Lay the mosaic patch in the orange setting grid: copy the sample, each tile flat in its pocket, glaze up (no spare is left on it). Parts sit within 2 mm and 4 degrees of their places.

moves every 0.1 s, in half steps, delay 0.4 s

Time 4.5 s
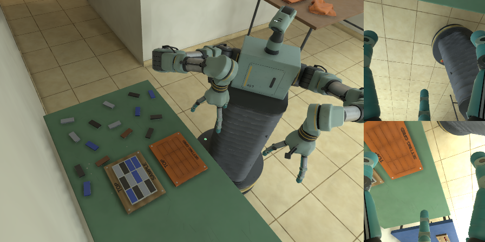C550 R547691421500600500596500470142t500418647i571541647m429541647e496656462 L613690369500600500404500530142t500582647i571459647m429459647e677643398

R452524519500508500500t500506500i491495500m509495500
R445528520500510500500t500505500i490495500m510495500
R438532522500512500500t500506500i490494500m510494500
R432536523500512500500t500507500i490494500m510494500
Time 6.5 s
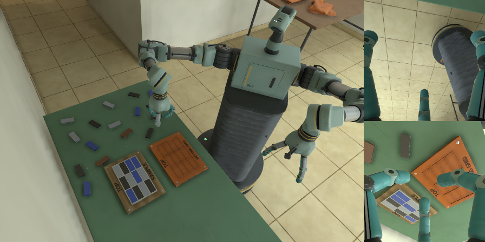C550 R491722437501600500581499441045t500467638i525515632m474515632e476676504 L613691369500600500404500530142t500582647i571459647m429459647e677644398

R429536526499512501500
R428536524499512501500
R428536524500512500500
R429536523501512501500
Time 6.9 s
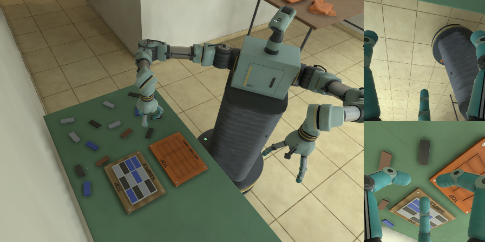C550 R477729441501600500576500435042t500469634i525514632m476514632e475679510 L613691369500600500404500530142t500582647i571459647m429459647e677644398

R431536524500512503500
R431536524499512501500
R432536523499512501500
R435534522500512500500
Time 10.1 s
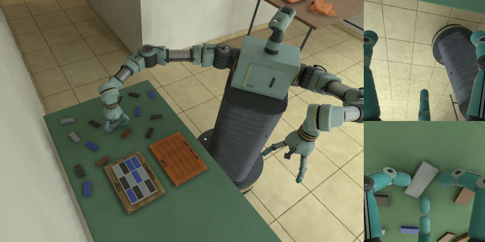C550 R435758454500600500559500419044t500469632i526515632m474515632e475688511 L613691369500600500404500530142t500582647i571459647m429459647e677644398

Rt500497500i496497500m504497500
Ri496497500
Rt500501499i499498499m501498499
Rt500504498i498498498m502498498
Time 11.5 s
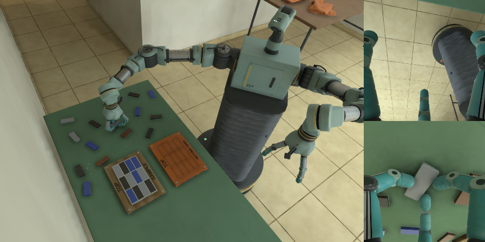C550 R435758454500600500559500419030t500475633i518512631m482512631e475688511 L613691369500600500404500530142t500582647i571459647m429459647e677644398

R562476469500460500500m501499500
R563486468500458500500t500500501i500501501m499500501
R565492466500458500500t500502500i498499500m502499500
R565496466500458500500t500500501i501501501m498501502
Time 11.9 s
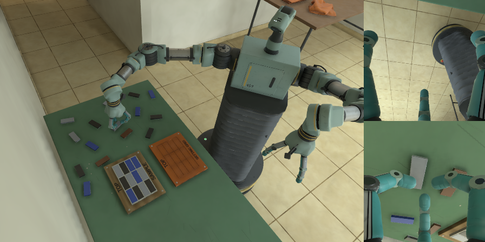C550 R440750451500600500569500427026t500478631i518510631m483510631e475686513 L613691369500600500404500530142t500582647i571459647m429459647e677644398

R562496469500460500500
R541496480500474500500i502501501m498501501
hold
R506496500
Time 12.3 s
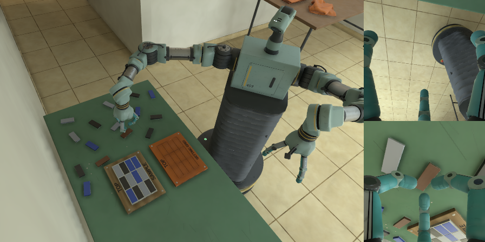C550 R452749445500600500585500448023t500479632i516510631m484509631e475684512 L613691369500600500404500530142t500582647i571459647m429459647e677644398

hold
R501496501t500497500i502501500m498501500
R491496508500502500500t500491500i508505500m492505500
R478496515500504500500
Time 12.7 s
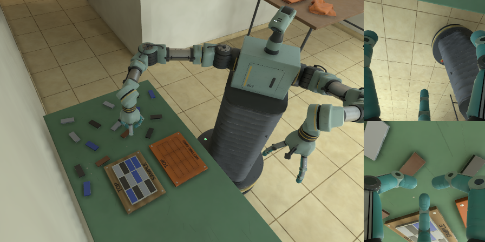C550 R458748442500600500592500461026t500479632i518511632m482510632e475684510 L613691369500600500404500530142t500582647i571459647m429459647e677644398

R455498530500508500500
R437500541500510500500t500498500
R428506545500512500500
R432512544500512500500
R445518534499510501500
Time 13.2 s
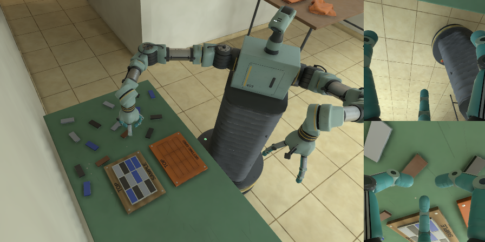C550 R456748442500600500592500460039t500472632i524514632m476514632e475684511 L613691369500600500404500530142t500582647i571459647m429459647e677644398

R462520525499508501500
R478516515
R491510508
R500504503
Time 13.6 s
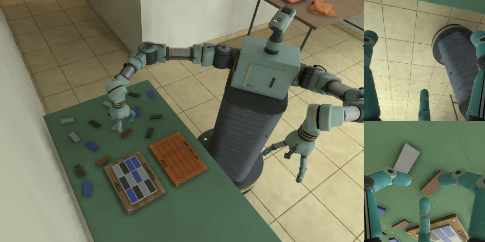C550 R445749449501600500589500455044t500470632i526515632m474515632e475684513 L613690369500600500404500530142t500582647i571459647m429459647e677644398

hold
hold
R501496501
hold
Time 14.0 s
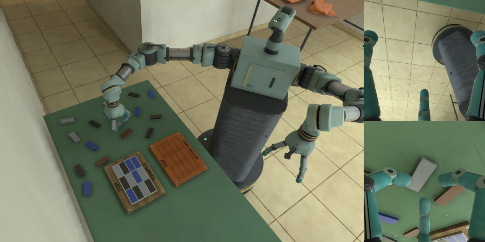C550 R438754453501600500587499451045t500470632i526515632m474515632e475686513 L613691369500600500404500530142t500582647i571459647m429459647e677644398

R501498501
R503510500
R503524500
R503530500
R501522501i498499500m502499500
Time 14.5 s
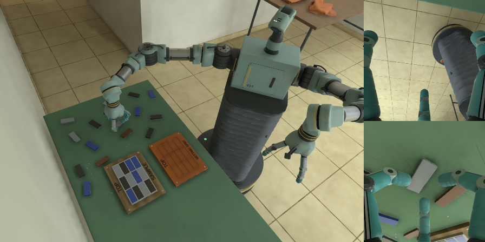C550 R438754453500600500587500451045t500470632i526515632m474515632e475686513 L613691369500600500404500530142t500582647i571459647m429459647e677644398

R501510501t500509500i496497500m504498500
hold
R503496503t500505500i496497500m504497500
R503494503t500498500i500499500m504497500
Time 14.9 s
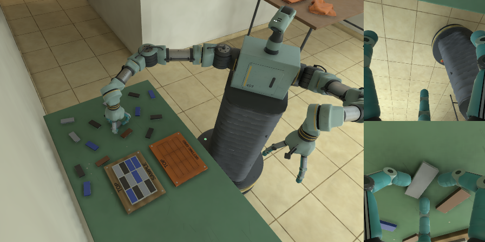C550 R438759453500600500587500451044t500470632i526515632m474515632e475687512 L613691369500600500404500530142t500582647i571459647m429459647e677644398

Rm504497500
Rt500500499i499499499m501499499
Rt500503498i496498498m502498498
Rm502498498
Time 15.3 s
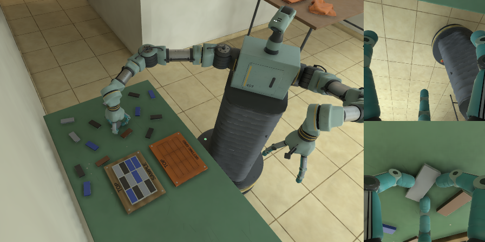C550 R438760453500600500587500451036t500475633i523514633m477514633e475688512 L613691369500600500404500530142t500582647i571459647m429459647e677644398

Rt500504498i496497498m503498498
Rt500503499i497498499
R503490503m502498499
R504482501
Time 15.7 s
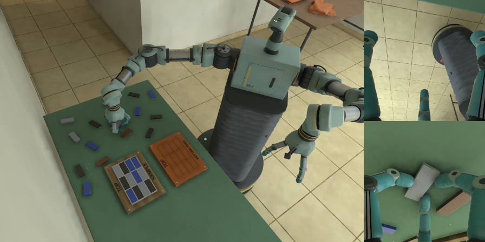C550 R438760453500600500587500451034t500474632i521513632m480513632e475687512 L613691369500600500404500530142t500582647i571459647m429459647e677644398

R506472500500498500500t500503499
R511462494500496500500
R529456486500486500500
R549452474500476500500
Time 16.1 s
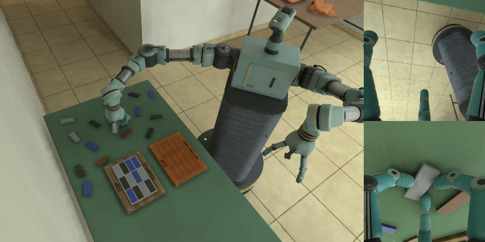C550 R438759453500600500587500451031t500474632i519513631m481512631e475687512 L613691369500600500404500530142t500582647i571459647m429459647e677644398

R567460466501466501500
R578472460500462500500
R582486455500458500500
R584492454500458500500
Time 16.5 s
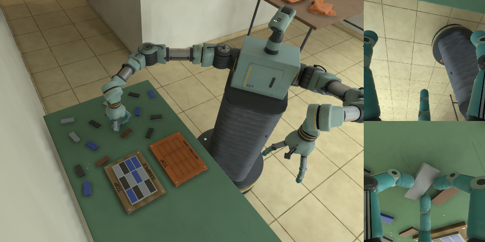C550 R441753451500600500590499456031t500474632i519513631m481512631e475686513 L613691369500600500404500530142t500582647i571459647m429459647e677644398

R584496454500458500500
R585496455500458500500
R585496455499458499500e500496460
R585496455499458499500
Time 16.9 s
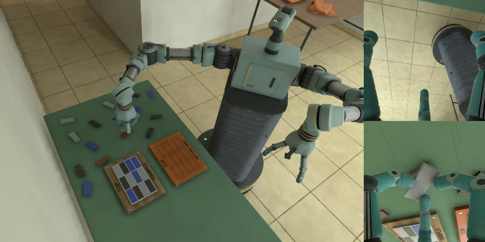C550 R455749444500600500598500479031t500474632i519513631m481512631e475684512 L613691369500600500404500530142t500582647i571459647m429459647e677644398

R585496455500458500500
R585496455500458500500
R585498455500458500500
R584498457501458499500
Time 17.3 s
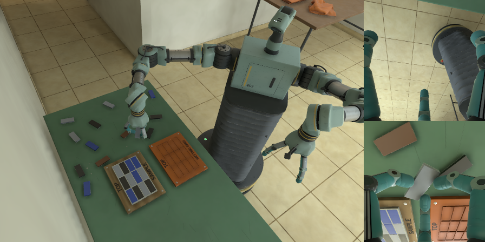C550 R470748435500600500600500506031t500474632i519513631m481512631e475684507 L613691369500600500404500530142t500582647i571459647m429459647e677644398

R577502461501462499500
R567504466499466499500
R554508473499474499500
R540510479499480499500i500497499
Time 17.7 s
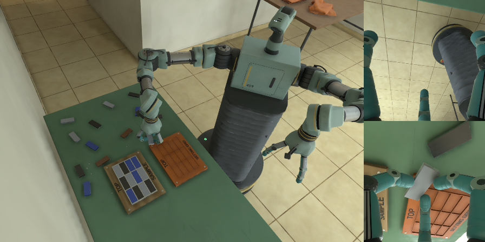C550 R486749427500600500595500533031t500474632i519513631m481512631e476684498 L613691369500600500404500530142t500582647i571459647m429459647e677644398

R528510487500488500500
R515508495
R507502498500498500500
hold
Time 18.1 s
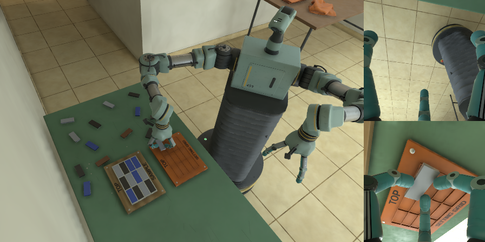C550 R497750421500600500586500551031t500474632i519513631m481512631e478685489 L613691369500600500404500530142t500582647i571459647m429459647e677644398

hold
hold
R501508501
R500518500
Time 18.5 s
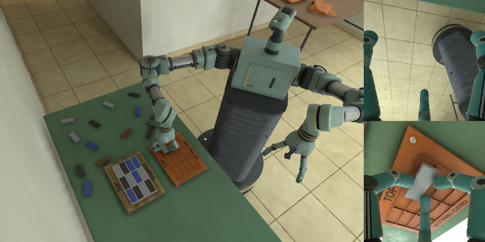C550 R500752419501600500584499555031t500474633i519512631m482512631e479686487 L613691369500600500404500530142t500582647i571459647m429459647e677643398

R500520500
R501512501i499498499
R501506501t500502499i500499500m499499500
R503502503t500499500i503501501m496500501
Rt500498500i505501501m495501501
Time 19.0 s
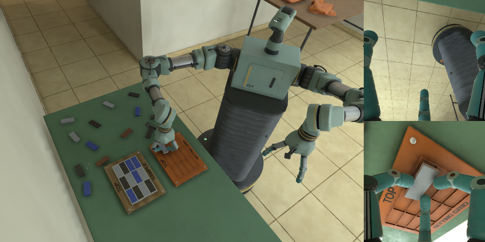C550 R500754419501600500584499555031t500474633i519512631m482512631e479687486 L613691369500600500404500530142t500582647i571459647m429459647e677643398

Rt500498500i505501501m495501501
Rt500498500
Rt500499500
hold
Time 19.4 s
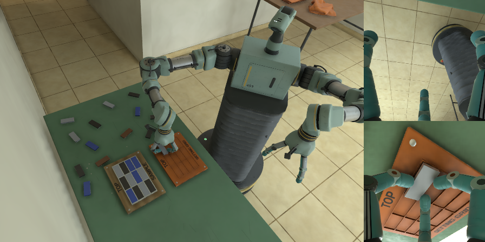C550 R499756419501600500584499555032t500474632i519513632m481513632e479688486 L613691369500600500404500530142t500582647i571459647m429459647e677644398

hold
hold
R501490501t500498500i502502500m498502500
R501482501
R500476506499504501500
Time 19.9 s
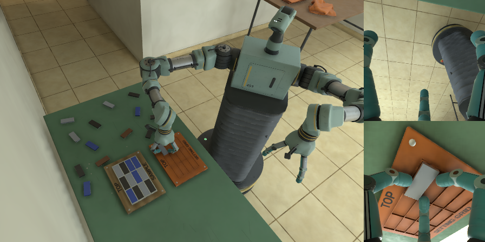C550 R500756419501600500584499555040t500471633i524514633m476514633e479688486 L613691369500600500404500530142t500582647i571459647m429459647e677644398

R495474512499510501500
R489476522500520500500
R481478531500528500500
R475484540500536500500
R473486543500538500500
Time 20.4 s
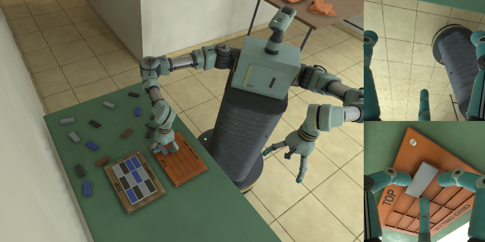C550 R499754419500600500584500554044t500470633i526515633m474515633e479687487 L613691369500600500404500530142t500582647i571459647m429459647e677644398

R473490546500542500500
R473492546501542501500
R473496546501542501500
R472498544500540500500
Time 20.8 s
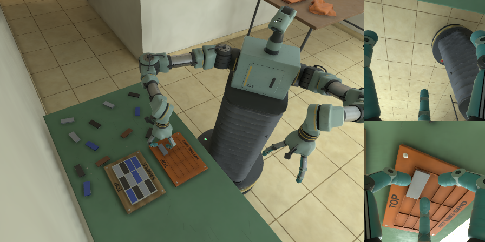C550 R496750424500600500592500540044t500470633i526516633m474515633e478686493 L613691369500600500404500530142t500582647i571459647m429459647e677643398

R473502546500540500500
R473504546500540500500
R475508540500538500500
R479510535500532500500
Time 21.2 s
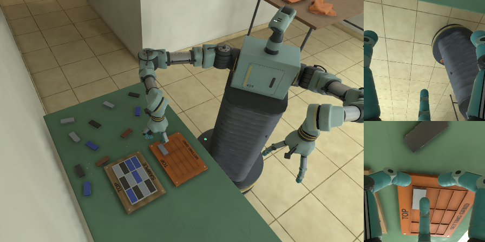C550 R490749432500600500599500514044t500470633i526516633m474515633e476686501 L613691369500600500404500530142t500582647i571459647m429459647e677644398

R485512526500524500500
R490510520500518500500
R495510512500512500500
R499508507
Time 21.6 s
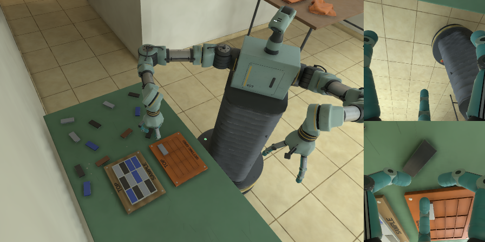C550 R485751440500600500599500488044t500470633i526516633m474515633e475686510 L613691369500600500404500530142t500582647i571459647m429459647e677644398

hold
hold
hold
R500512503
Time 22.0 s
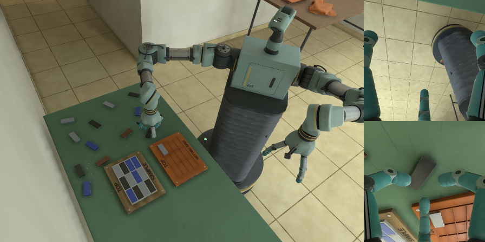C550 R482753444500600500597500475044t500470633i526516633m474515633e475686514 L613691369500600500404500530142t500582647i571459647m429459647e677644398

R500526503
R501530501
R503520500t500502500i496498500m504498500
Rt500509500i496497500m504497500
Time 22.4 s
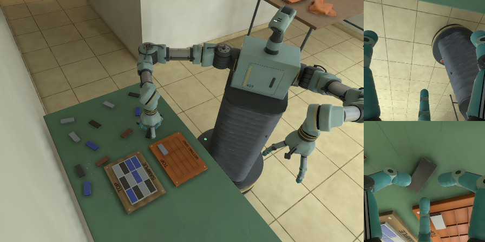C550 R482754444500600500597500475044t500470633i526516633m474515633e475687514 L613691369500600500404500530142t500582647i571459647m429459647e677644398

R501498501t500506500i496497500m504497500
Rt500505500i496497500m504497500
Rt500498500i496497500m505497500
Rt500500499i498498499m502498499
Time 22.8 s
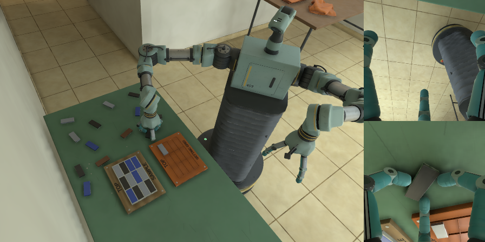C550 R482759444500600500597500475041t500471633i524515633m476515633e475688514 L613691369500600500404500530142t500582647i571459647m429459647e677644398

Rt500502498i497498497m503498497
hold
Rt500505498i497498498m503498498
hold
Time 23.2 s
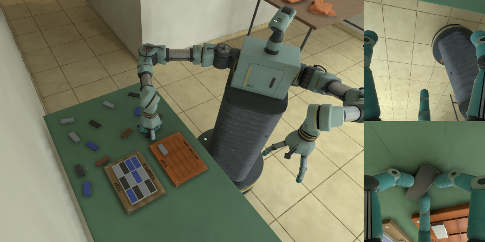C550 R482759444500600500597500475034t500473634i521513633m480512633e475688514 L613691369500600500404500530142t500582647i571459647m429459647e677644398

hold
R504490501
R504480501
R505470497500498500500
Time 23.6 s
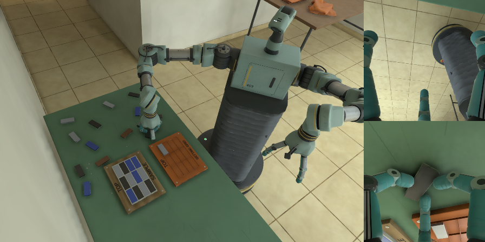C550 R481759444500600500597500475031t500474633i519512631m481512631e475688514 L613691369500600500404500530142t500582647i571459647m429459647e677644398

R509464492500492500500
R520462486500482500500e499488477
R528462477500472500500e499486465
R538468469501464501500
